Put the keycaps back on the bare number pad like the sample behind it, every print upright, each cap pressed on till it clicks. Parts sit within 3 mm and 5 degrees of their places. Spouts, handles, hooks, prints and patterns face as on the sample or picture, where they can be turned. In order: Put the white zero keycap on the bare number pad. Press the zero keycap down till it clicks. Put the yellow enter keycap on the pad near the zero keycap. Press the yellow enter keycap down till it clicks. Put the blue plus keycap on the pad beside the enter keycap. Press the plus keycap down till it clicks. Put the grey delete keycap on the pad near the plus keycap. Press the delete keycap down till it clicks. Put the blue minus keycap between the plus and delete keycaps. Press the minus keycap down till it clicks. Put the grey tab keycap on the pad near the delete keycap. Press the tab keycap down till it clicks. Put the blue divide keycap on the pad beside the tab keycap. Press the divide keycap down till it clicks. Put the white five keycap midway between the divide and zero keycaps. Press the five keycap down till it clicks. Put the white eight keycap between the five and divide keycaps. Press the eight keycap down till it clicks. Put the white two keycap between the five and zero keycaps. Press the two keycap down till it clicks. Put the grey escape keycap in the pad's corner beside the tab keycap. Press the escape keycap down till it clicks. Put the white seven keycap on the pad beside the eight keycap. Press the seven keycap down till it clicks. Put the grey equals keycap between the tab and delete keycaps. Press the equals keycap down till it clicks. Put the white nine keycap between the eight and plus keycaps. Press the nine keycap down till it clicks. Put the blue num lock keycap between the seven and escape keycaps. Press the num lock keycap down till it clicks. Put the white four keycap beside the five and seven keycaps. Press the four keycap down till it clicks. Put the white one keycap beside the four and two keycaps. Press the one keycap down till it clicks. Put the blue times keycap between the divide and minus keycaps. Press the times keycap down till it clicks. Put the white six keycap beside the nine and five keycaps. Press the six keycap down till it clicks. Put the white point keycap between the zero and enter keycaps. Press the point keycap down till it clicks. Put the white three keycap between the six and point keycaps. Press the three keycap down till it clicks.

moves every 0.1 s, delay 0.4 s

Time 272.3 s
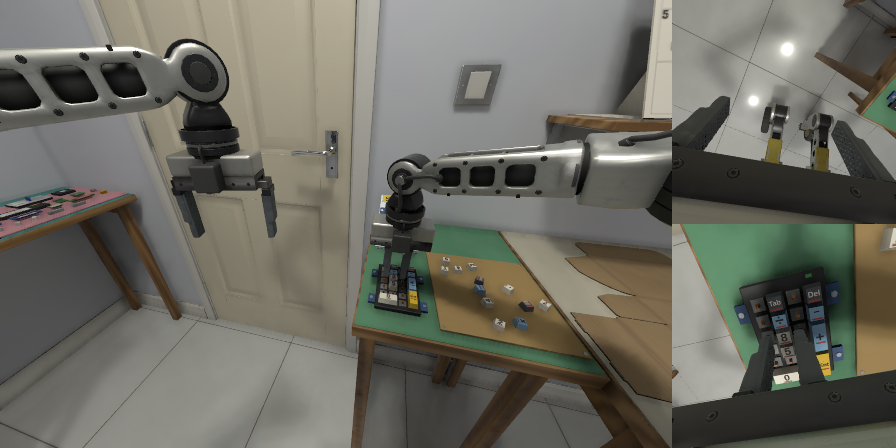C530 R527584341500600500598500478022e581516295 L455551327500600500600500502110e401507280

hold
hold
R500502500
R500505500
R500508500
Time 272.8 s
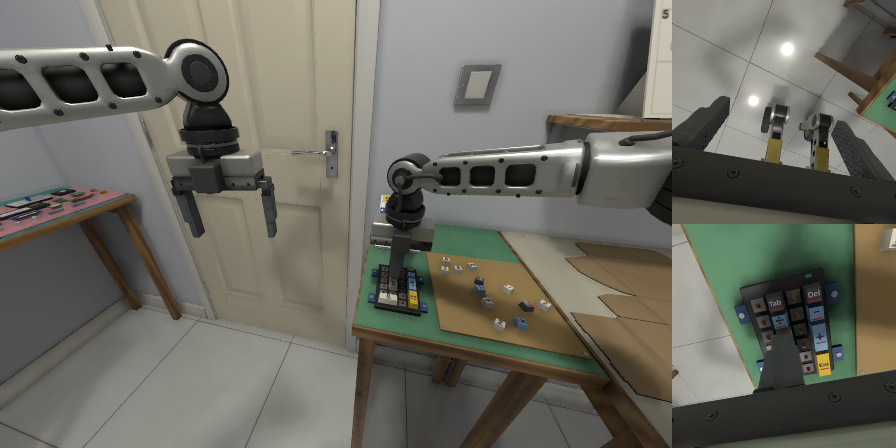C530 R527584341500600500598500478000e581516295 L455551327500600500600500502110e401507280

R500508500
R500509500
R500513500
R501514500
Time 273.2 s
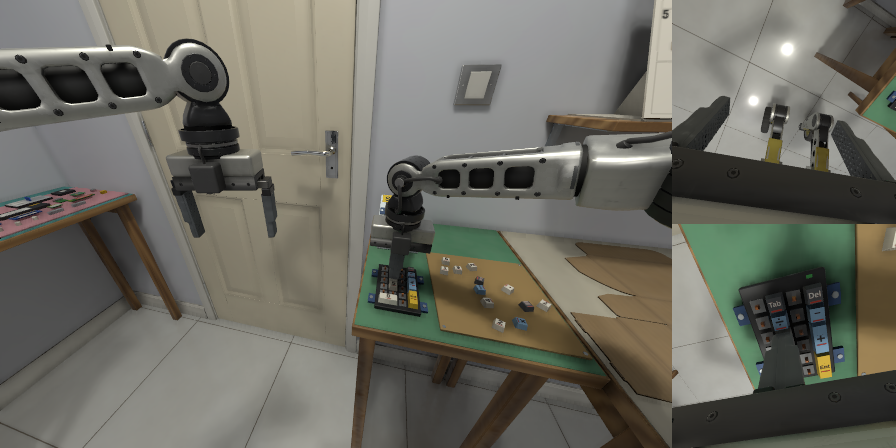C530 R527586341500600500598500478000e581516295 L455551327500600500600500502110e401507280

R501514500
hold
hold
R501502500
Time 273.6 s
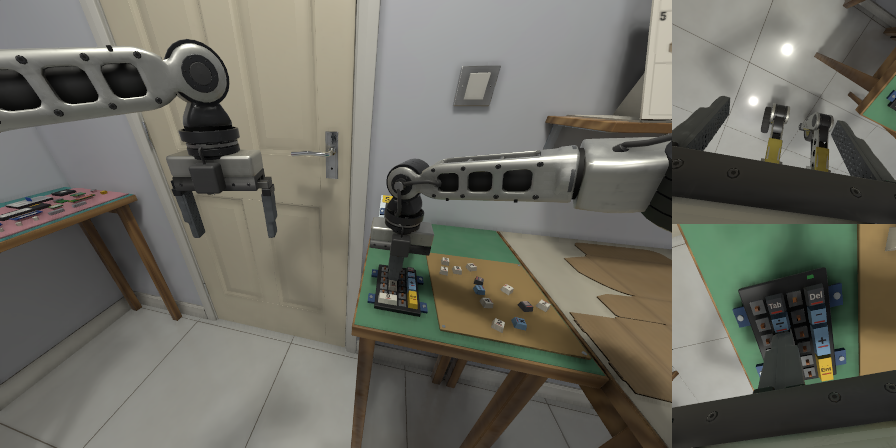C530 R527586342500600501598500478000e581517296 L455551327500600500600500502110e401507281

R503491498499501500526
R514484491500504500500
R528483481500509500500
R541491474500513500500e539490473
R548496469500515500500e544494466
R551499466500516500500e545501461
